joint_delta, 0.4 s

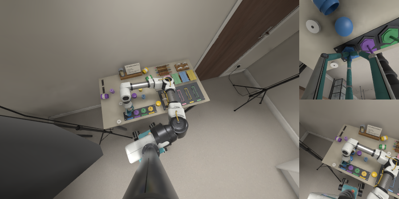R joints 71 26 -79 108 -95 90 57, 347 60 52, -18 17 -97, -91 -40 10, 3, tips 0 -6 199, 7 4 199, -7 4 199. Torso joints 377. Camera 49 -29 1016, 33 -15 -93, -42 -91 0

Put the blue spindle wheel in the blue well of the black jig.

R535449464531435541586497t500505498i489494495m510496496
